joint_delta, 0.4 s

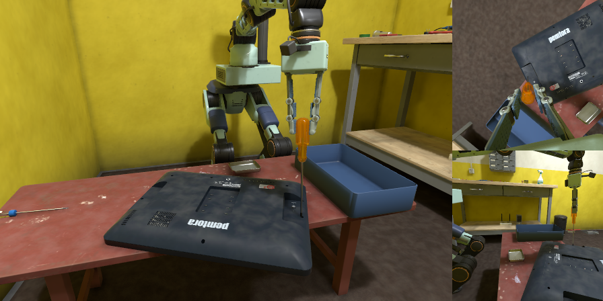R joints 13 75 29 25 -29 74 -142, 772 -87 264, 14 -2 -99, -61 -79 -7, 32. Torso joints 122. Camera 1342 -415 443, -91 22 -36, 24 97 -1

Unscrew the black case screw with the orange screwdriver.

R509450440589561455999468
